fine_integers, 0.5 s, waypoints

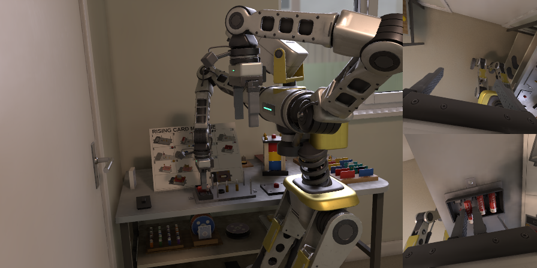R 296 -287 817, 0 0 -100, 1 -100 0, 13. L 269 301 1179, 0 0 -100, 0 -100 0, 110. Base. Camera 471 1040 1293, -13 -97 -19, -99 14 -6
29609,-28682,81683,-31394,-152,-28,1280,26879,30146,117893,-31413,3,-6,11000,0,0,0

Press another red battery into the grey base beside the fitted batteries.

29689,-28765,80623,-31386,-213,-65,0,26883,30145,117892,-31411,0,2,11000,43,-1,0
